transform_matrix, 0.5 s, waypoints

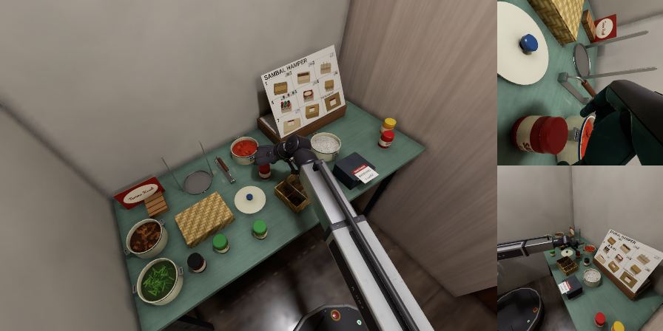R 755 -319 104, 43 -35 -84, 64 77 1, 41, tips 15 7 122, 15 88 122, 6 36 87, -9 32 78, -18 32 70. Base. Camera 320 120 847, 49 -40 -77, -72 -68 -11
matrix: -0.638 0.642 0.425 0.755 0.540 0.766 -0.347 -0.319 -0.549 0.008 -0.836 0.104; gripper: 0.041; thumb: 0.015 0.007 0.122; index: 0.015 0.088 0.122; middle: 0.006 0.036 0.087; ring: -0.009 0.032 0.078; little: -0.018 0.032 0.070
base: 0.000 0.000 0.000

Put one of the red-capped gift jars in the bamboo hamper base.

matrix: -0.636 0.645 0.423 0.755 0.544 0.764 -0.346 -0.319 -0.547 0.010 -0.837 0.072; thumb: 0.015 0.006 0.122; little: -0.018 0.032 0.071
